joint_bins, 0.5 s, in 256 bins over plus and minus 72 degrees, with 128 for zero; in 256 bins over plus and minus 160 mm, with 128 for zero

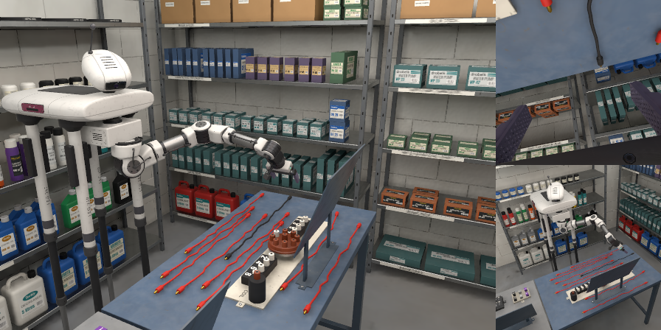R joints -65 106 102 76 -69 -88 81, 785 425 182, 3 64 -77, -100 5 0, 110. Torso joints 677. Base. Camera 1472 -1234 835, -45 84 -31, 88 47 -1

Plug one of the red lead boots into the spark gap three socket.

135 120 136 128 140 130 118 162 128 128 128 128
